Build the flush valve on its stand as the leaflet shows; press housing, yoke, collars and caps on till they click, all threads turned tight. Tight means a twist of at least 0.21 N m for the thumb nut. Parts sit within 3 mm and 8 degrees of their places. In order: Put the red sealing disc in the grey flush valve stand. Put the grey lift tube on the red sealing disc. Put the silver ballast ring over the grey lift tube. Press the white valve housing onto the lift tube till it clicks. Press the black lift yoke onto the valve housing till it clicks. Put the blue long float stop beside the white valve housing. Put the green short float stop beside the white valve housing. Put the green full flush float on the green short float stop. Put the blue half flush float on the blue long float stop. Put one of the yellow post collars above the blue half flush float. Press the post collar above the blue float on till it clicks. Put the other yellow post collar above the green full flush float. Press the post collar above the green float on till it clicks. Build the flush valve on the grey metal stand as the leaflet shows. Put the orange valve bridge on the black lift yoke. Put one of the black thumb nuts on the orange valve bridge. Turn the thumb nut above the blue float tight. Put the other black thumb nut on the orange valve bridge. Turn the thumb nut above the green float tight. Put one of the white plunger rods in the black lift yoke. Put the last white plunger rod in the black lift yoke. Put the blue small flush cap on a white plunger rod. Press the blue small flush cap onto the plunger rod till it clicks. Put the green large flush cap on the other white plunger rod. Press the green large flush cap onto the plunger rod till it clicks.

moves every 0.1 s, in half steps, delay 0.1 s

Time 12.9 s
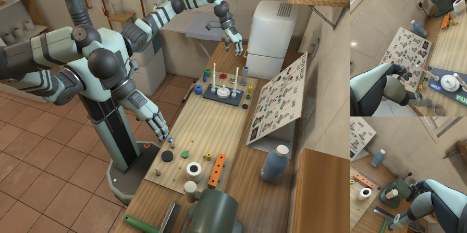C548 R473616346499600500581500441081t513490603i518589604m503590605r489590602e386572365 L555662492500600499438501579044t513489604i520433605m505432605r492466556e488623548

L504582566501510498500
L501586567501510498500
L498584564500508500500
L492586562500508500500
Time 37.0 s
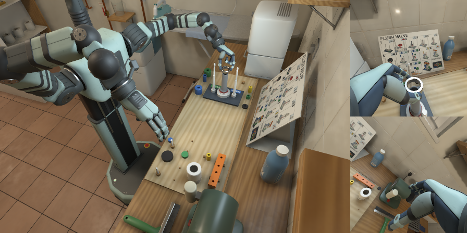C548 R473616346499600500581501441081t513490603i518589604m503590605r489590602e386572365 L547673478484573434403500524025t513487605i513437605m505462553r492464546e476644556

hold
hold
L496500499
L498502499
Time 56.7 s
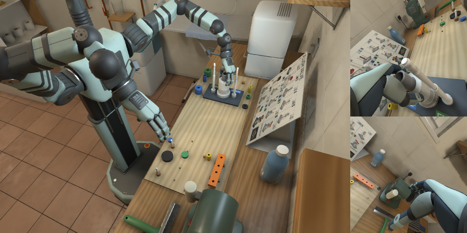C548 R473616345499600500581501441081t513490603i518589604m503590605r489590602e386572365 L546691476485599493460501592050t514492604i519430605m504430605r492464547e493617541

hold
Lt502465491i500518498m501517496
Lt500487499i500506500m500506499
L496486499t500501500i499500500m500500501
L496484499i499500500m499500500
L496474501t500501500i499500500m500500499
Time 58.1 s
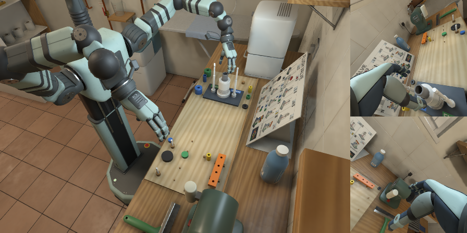C548 R473616346499600500581501441081t513490603i518589604m503590605r489590602e386572364 L544667475485599494461500592076t513504604i520416605m505415605r492466552e490611543

L421474441501508496500m501500500e504514501
L416498431501508498500i500501500m500502500e506506495
L418510426501508498500m500503500e508490488
L421516422501510496500e513480477
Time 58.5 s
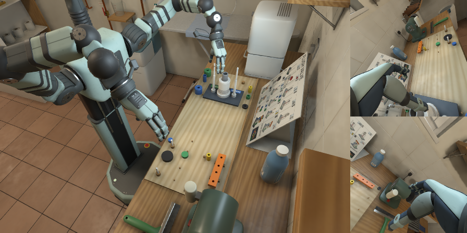C548 R473616346499600500581500441081t513490603i518589604m503590605r489590602e386572365 L529660464488599495467501594081t513507604i519413605m506412605r492466555e490613544

L423518421499510496500e518474468
L423524421499510498500e521466458
L425526422499508498500
L428526420499508496500
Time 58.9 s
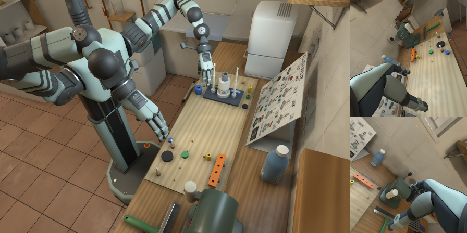C548 R473616346499600500581500441081t513490603i518589604m503590605r489590602e386572365 L514664447490599496474501597078t513507604i519418606m505414605r492466555e493608537

L428526418499508496500
L430530419499510496500
L433532418499510496500
L433532418501508496500
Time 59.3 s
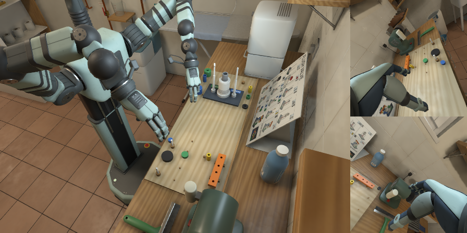C548 R473616346499600500581500441081t513490603i518589604m503590605r489590602e386572364 L497671427493600497481501598079t513507604i519418606m505414605r492466555e500597515

L434530418499508498500
L437534417499510498500
L438536415499510496500
L441538416499508496500
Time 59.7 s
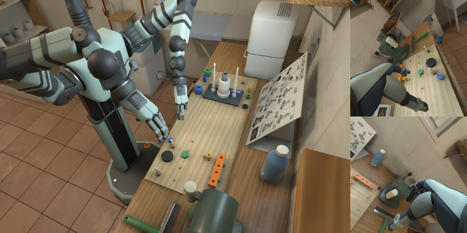C548 R473616345499600500581500441081t513490603i518589604m503590605r489590602e386572364 L486677411494600498486501599079t513507604i519418606m505414605r492466555e502594495

L443540417499508496500
L448546416499510496500
L455552420499510496500e481546401
L467560434499508498500
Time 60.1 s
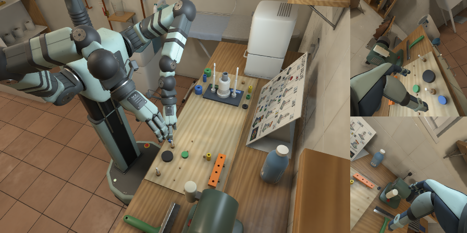C548 R473616345499600500581500441081t513490603i518589604m503590605r489590602e385572365 L474688391498600499494501600079t513507604i519418606m505414605r492466555e497600465

L481568451501506498500
L493564473501504498500
L499552489499502498500
L500530500
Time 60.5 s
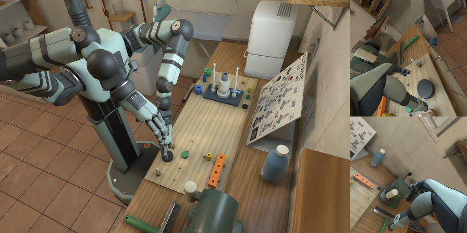C548 R473616345499600500581501441081t513490603i518589604m503590605r489590602e385572365 L471702381499600500498500600079t513507604i519418606m505414605r492466555e496610454

hold
hold
hold
hold
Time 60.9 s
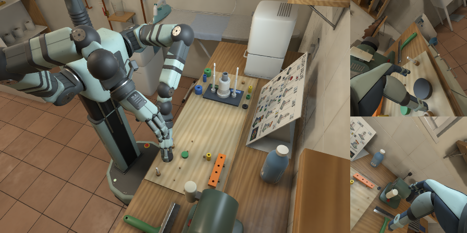C548 R472616345499600500581500441081t513490603i518589604m503590605r489590602e385572365 L471704381500600499498501600079t513507604i519418606m505414605r492466555e496611454

hold
L501500502
L503500505
hold
hold
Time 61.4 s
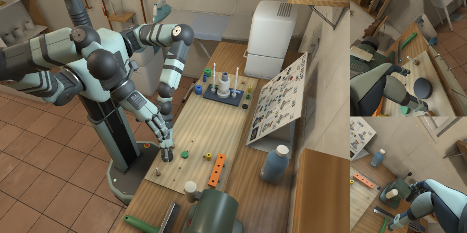C548 R473616345499600500581501441081t513490603i518589604m503590605r489590602e385572365 L471704381500600499498501600079t513507604i519418606m505414605r492466555e496611454

hold
L499512502t500494500i501498499m500504500
L499528502t500493500i501500499m500506500
L499534504t499493500i501499499
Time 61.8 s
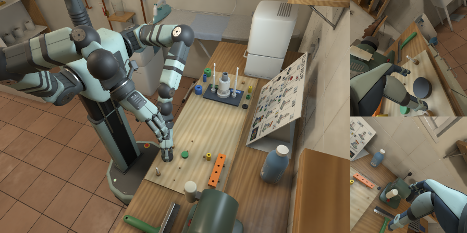C548 R472616345499600500581500441081t513490603i518589604m503590605r489590602e385572365 L471707381500600500498500600072t513503604i520419607m505417605r492466555e496613453

L499530502499502502500t499493500m500506500
L499524502t500493500i500497498m500506500
L499518504t500493500i500497498
L497512503t500494500i500492498m500505500
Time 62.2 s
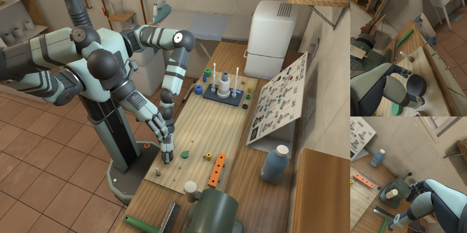C548 R473616345499600500581501441081t513490603i518589604m503590605r489590602e385572365 L471713381499600500499500600061t513496604i520421607m505423605r492466555e496617453

L499506502t500494500m500505500
L499502502t500495500m500505500
Lt500495500m500505500
Li500501500m500502500
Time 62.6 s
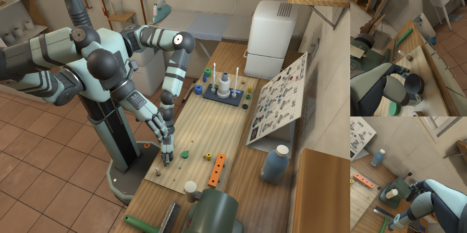C548 R472616345499600500581500441081t513490603i518589604m503590605r489590602e385572365 L471714381499600499499501600058t513491604i520413605m505428605r492466555e496618452

Lt501488499i500506501m500505499r500500498
Lt501480497i499510502m500509498
Lt501479496i499509502m500511498r500500497
Lt501480497i500508502m500514498
Lt500482497m500517498r500500498
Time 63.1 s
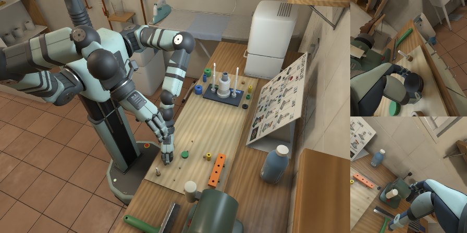C548 R473616345499600500581500441081t513490603i518589604m503590605r489590602e385572365 L471714381499600499499501600049t514485604i519423607m505426605r492466553e496618452

L499496502i500505500m500518497r500500498
L499478504t500482496i500504500r500500498
L499454504e504476514
L501432504i500501500r500500498e503458520
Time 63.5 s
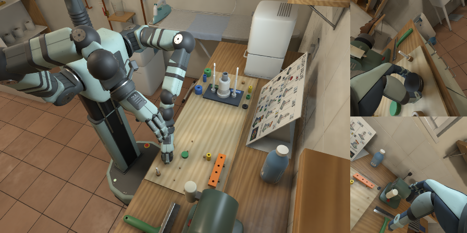C548 R473616345499600500581501441081t513490603i518589604m503590605r489590602e385572365 L471713381499600500499500600048t514486604i519425607m505426605r492466551e496617452

L503422509
L521422529
L539434553i500503500r500499498
L556446571
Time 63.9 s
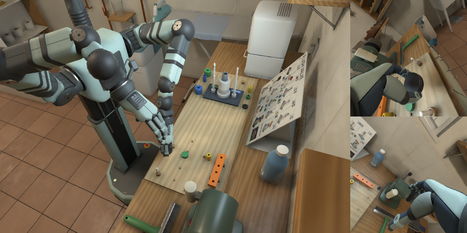C548 R472616345499600500581500441081t513490603i518589604m503590605r489590602e385572364 L473698384499600499499501600048t514486604i520424607m505426605r492466549e497606459

L564458581
L565468584e528486604
L566470582t499481496r500499499e523494607
L564472581
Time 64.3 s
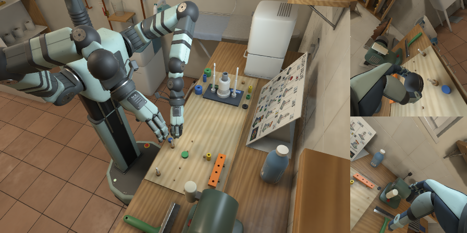C548 R473616345499600500581501441081t513490603i518589604m503590605r489590602e385572364 L485688399499600499499501600048t514486604i520425607m505426605r492465547e502599480

L562474581
L564476581
L564476581
L566476582
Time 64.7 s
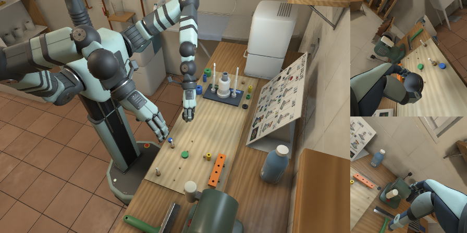C548 R473616345499600500581500441081t513490603i518589604m503590605r489590602e385572364 L500682419499600499499501600048t513486604i520425607m505426605r492464547e503599507

L566476582
L565478584e482522582
L564478581
L564478581
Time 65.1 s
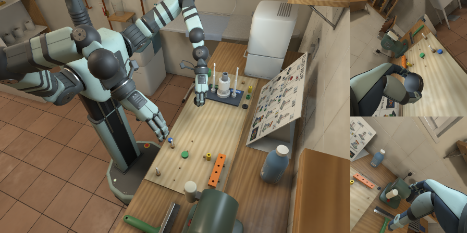C548 R473616346499600500581500441081t513490603i518589604m503590605r489590602e385572364 L513678435499600499499501600048t513486604i520425607m505426605r492464547e500601522

L564478581
L564480581
L566480582
L564480581
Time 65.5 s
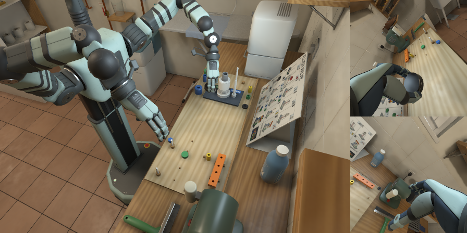C548 R473616346499600500581500441081t513490603i518589604m503590605r489590602e386572365 L526674452499600499499501600048t513486604i520425607m505426605r492464547e495606534

L562482579
L561486576500498500500e498508508
L555492568
L539506551
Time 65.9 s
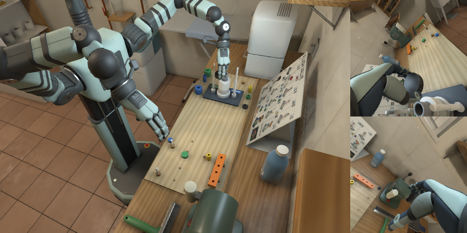C548 R473616346499600500581500441081t513490603i518589604m503590605r489590602e386572365 L542671471499600498499502600048t513486604i520425607m505426605r492464547e492608539

L525516535
L509512517
hold
L496498499501500498500
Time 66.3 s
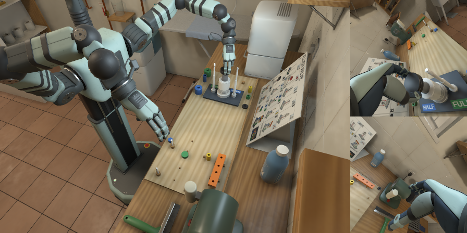C548 R473616346499600500581501441081t513490603i518589604m503590605r489590602e386572364 L547674478499600499499501600048t513486604i520425607m505426605r492464547e493609538

hold
hold
L494500498499500496500
L493502496500500494500
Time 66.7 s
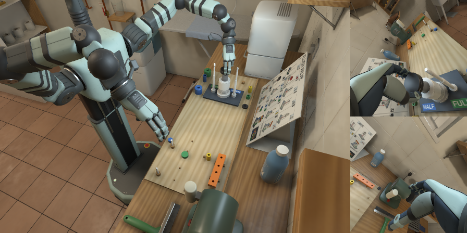C548 R473616346499600500581500441081t513490603i518589604m503590605r489590602e386572364 L547674478500600499499501600048t513486604i520425607m505426605r492464547e493609538

L492506498499500496500
L494510498
L496512499
L498510499
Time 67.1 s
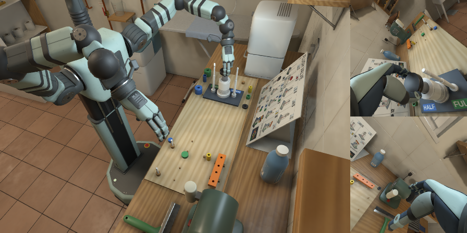C548 R473616346499600500581500441081t513490603i518589604m503590605r489590602e386572365 L546675477503600499499501600048t513486604i520425607m505426605r492464547e492610540

L498506501
hold
hold
hold
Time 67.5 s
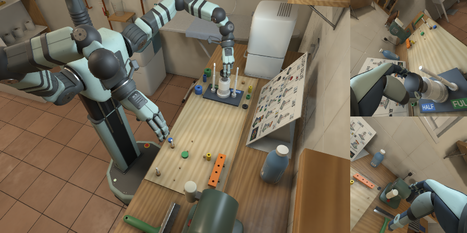C548 R473616346499600500581501441081t513490603i518589604m503590605r489590602e386572365 L546677477503600499499501600048t513486604i520425607m505426605r492464547e493611540

hold
L496498499
L492496498
L492496498
hold
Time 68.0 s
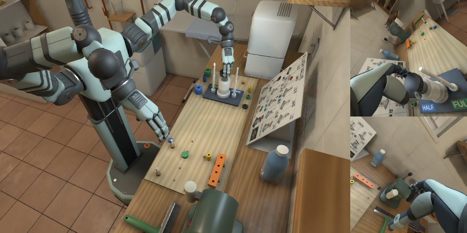C548 R473616346499600500581501441081t513490603i518589604m503590605r489590602e386572364 L546677477503600499499501600048t513486604i520425607m505426605r492464547e492611540

hold
L496502499t500476494i499505501m500519496
L496506499t502463486i498514500m499526492r500500501
L496508499t503460484i498516500m499528492
L496508499t504459482i499516499m499529491
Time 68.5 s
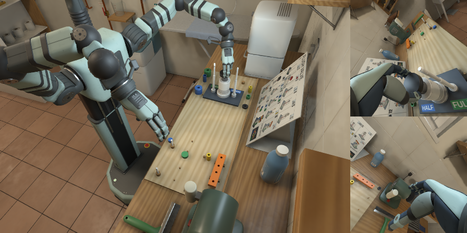C548 R473616346499600500581500441081t513490603i518589604m503590605r489590602e386572364 L546678477503600499499501600046t512485604i519426607m505427605r492464547e493611540

L496510499
L498512501r500500499
L498516501
L496520501
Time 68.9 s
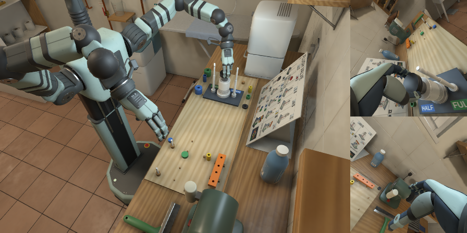C548 R473616346499600500581500441081t513490603i518589604m503590605r489590602e386572364 L546679477503600498499502600045t513485604i519427607m504427605r492464547e493611540

L496524501
L498526501t505459482i499515499m500526493
L498524501
hold
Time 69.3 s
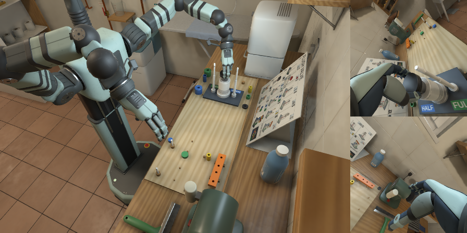C548 R472616346500600500581500441081t513490603i518589604m503590605r489590602e386572364 L546679477504600498499502600045t512485604i519428607m504428605r492464546e493612540

hold
hold
L496524501
hold
L498526501
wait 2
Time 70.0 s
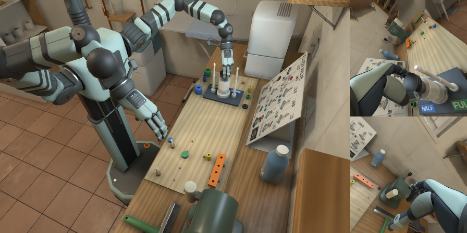C548 R472616346500600500581500441081t513490603i518589604m503590605r489590602e386572364 L546680477504600498499503600045t513486604i520428607m504428604r492464546e493612540

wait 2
L496518501
L496508501
L498502501
L496496501
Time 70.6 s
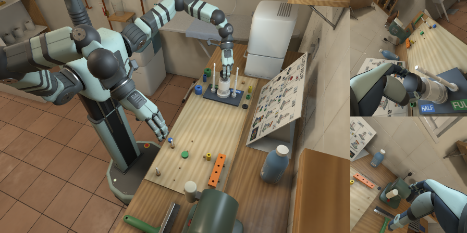C548 R473616346499600500581501441081t513490603i518589604m503590605r489590602e386572364 L546679477503600498499502600045t513486604i520428607m504428604r492464546e493611540

L496496501
hold
hold
Lt501477494i499507500m500514498
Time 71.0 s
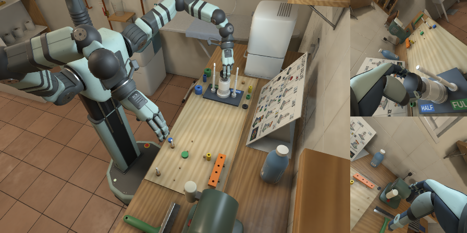C548 R473616346499600500581501441081t513490603i518589604m503590605r489590602e386572365 L546679477503600498499502600045t514485604i520428607m504428605r492464546e493611540

Lt500501500i500501500m500501500
Li500499500m501500500
L496494499t500501500m500499500
L496482501
L496466501t500499500i500499501m500499500
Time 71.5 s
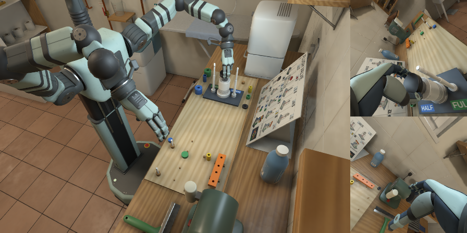C548 R473616346499600500581500441081t513490603i518589604m503590605r489590602e386572365 L546679477503600499499502600050t514489604i520426607m504426605r492464546e493611540

L498452501t500503500i500495501m500496500
L498446506499498502500t500509500i500489499m501493500r500501504
L501454532500492508500t499511500i500489497m501494500r500502506
L503470561497486516500i500492498m501498500r500502507
